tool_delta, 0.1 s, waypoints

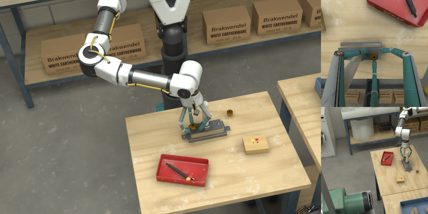R 9 1455 1232, 0 100 0, -94 0 34, 45, tips 0 -29 199, 25 15 199, -25 15 199. Camera 1519, -6 73 68, 100 8 0

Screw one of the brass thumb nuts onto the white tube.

R511488497501500501499t500500500i500499500m501500500
